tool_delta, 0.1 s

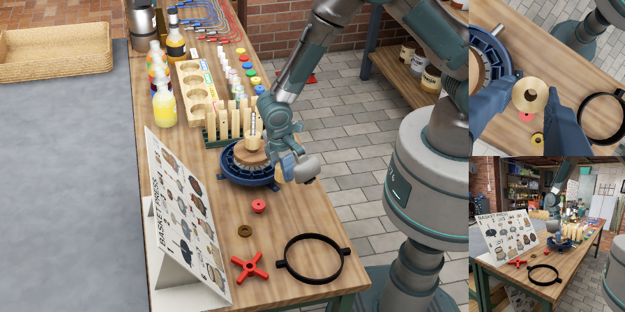R 141 907 986, 21 97 11, 48 0 -88, 47. Camera 1034, -1 65 76, 100 1 0

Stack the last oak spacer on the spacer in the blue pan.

R512471450500501500488
